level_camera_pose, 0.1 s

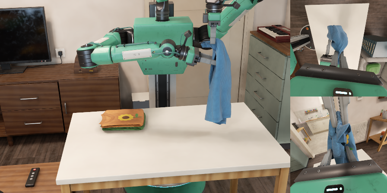R 286 459 1458, 96 26 -11, -12 1 -99, 45. L 275 365 1442, 0 100 0, -12 0 -99, 7. Base. Camera 1586, -1 39 92, 100 3 0
R572615615596526489488501401045 L569591611500600500488500401007 B500500500

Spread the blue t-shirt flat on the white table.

R571615615596526488487501401035 L569591611500600500488500401008
